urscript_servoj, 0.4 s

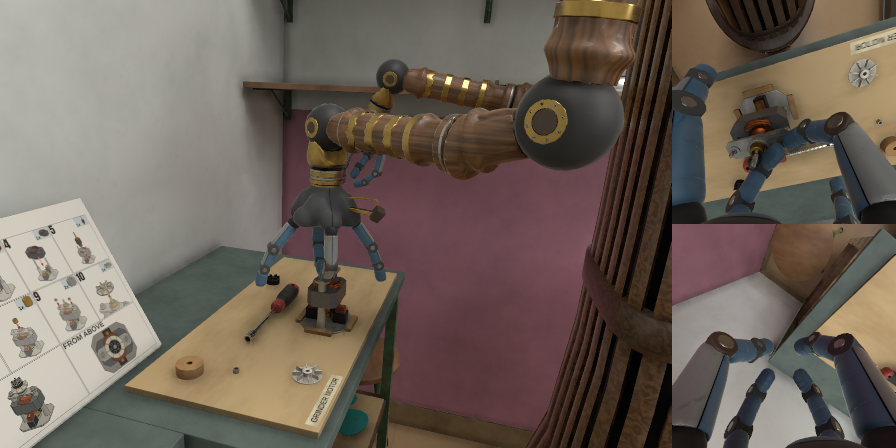R joints -47 -24 51 115 8 -77 -75, 524 -427 247, 39 -16 -91, 23 97 -7, 44, tips 0 -32 179, 32 0 179, 0 31 179, -31 0 179. L joints -17 -1 -15 91 -1 -90 -28, 455 -4 122, 0 0 -100, -48 88 0, 4, tips 0 12 162, 116 0 177, 1 -11 161, -116 0 176. Torso joints 777. Base. Camera 199 815 471, 26 -93 -27, -96 -29 4
servoj([-0.8219, -0.4131, 0.8959, 2.0152, 0.1468, -1.3390, -1.3175]) # right
rq_move(198) # right
set_thumb([0.000, -0.032, 0.179]) # right
set_index([0.032, 0.000, 0.179]) # right
set_middle([0.000, 0.031, 0.179]) # right
set_ring([-0.031, 0.000, 0.179]) # right
servoj([-0.3031, -0.0221, -0.2700, 1.5936, -0.0099, -1.5692, -0.4930]) # left
rq_move(250) # left
set_thumb([0.000, 0.012, 0.162]) # left
set_index([0.116, 0.000, 0.177]) # left
set_middle([0.001, -0.011, 0.161]) # left
set_ring([-0.116, 0.000, 0.176]) # left
set_torso([0.777])
set_base([0.000, 0.000, 0.0000])

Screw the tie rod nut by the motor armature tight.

set_middle([0.000, 0.032, 0.179]) # right
servoj([-0.3012, -0.0215, -0.2700, 1.5917, -0.0095, -1.5694, -0.4087]) # left
rq_move(252) # left
set_thumb([0.000, 0.013, 0.162]) # left
set_index([0.115, 0.000, 0.177]) # left
set_middle([0.001, -0.010, 0.161]) # left
